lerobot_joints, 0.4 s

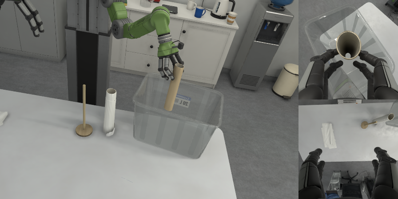R joints -16 61 53 4 107 163 33, 634 -38 532, 0 0 -100, 0 100 0, 126, tips 18 -74 147, 18 74 147, -18 74 147, -18 -74 147. L joints 42 -22 55 95 137 117 -124, 412 516 322, 36 40 -84, 75 -66 0, 33, tips 18 24 147, 18 -25 147, -18 -21 146, -18 21 146. Torso joints 828. Camera 1392 401 908, -80 3 -60, -8 98 15
{"right_j1.pos": -16.0, "right_j2.pos": 61.4, "right_j3.pos": 52.5, "right_j4.pos": 3.8, "right_j5.pos": 106.9, "right_j6.pos": 162.7, "right_j7.pos": 32.9, "right_grip.pos": 100, "right_thumb_x.pos": 18.4, "right_thumb_y.pos": -73.8, "right_thumb_z.pos": 146.7, "right_index_x.pos": 18.4, "right_index_y.pos": 73.6, "right_index_z.pos": 146.7, "right_middle_x.pos": -18.4, "right_middle_y.pos": 73.6, "right_middle_z.pos": 146.7, "right_ring_x.pos": -18.4, "right_ring_y.pos": -73.6, "right_ring_z.pos": 146.7, "left_j1.pos": 42.1, "left_j2.pos": -21.7, "left_j3.pos": 54.9, "left_j4.pos": 94.6, "left_j5.pos": 137.4, "left_j6.pos": 117.2, "left_j7.pos": -124.1, "left_grip.pos": 26, "left_thumb_x.pos": 18.4, "left_thumb_y.pos": 24.1, "left_thumb_z.pos": 146.6, "left_index_x.pos": 18.4, "left_index_y.pos": -24.7, "left_index_z.pos": 147.1, "left_middle_x.pos": -18.4, "left_middle_y.pos": -21.2, "left_middle_z.pos": 146.2, "left_ring_x.pos": -18.4, "left_ring_y.pos": 21.2, "left_ring_z.pos": 146.2, "t1.pos": 828.0}

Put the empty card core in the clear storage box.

{"right_j1.pos": -16.0, "right_j2.pos": 61.5, "right_j3.pos": 52.4, "right_j4.pos": 3.9, "right_j5.pos": 106.9, "right_j6.pos": 162.7, "right_j7.pos": 32.9, "right_grip.pos": 100, "right_thumb_x.pos": 18.4, "right_thumb_y.pos": -73.8, "right_thumb_z.pos": 146.7, "right_index_x.pos": 18.4, "right_index_y.pos": 73.6, "right_index_z.pos": 146.7, "right_middle_x.pos": -18.4, "right_middle_y.pos": 73.6, "right_middle_z.pos": 146.7, "right_ring_x.pos": -18.4, "right_ring_y.pos": -73.6, "right_ring_z.pos": 146.7, "left_j1.pos": 41.8, "left_j2.pos": -21.7, "left_j3.pos": 40.4, "left_j4.pos": 93.9, "left_j5.pos": 147.5, "left_j6.pos": 95.6, "left_j7.pos": -112.5, "left_grip.pos": 23, "left_thumb_x.pos": 18.4, "left_thumb_y.pos": 23.1, "left_thumb_z.pos": 146.6, "left_index_x.pos": 18.4, "left_index_y.pos": -22.4, "left_index_z.pos": 146.7, "left_middle_x.pos": -18.4, "left_middle_y.pos": -21.7, "left_middle_z.pos": 146.1, "left_ring_x.pos": -18.4, "left_ring_y.pos": 21.7, "left_ring_z.pos": 146.1, "t1.pos": 828.0}
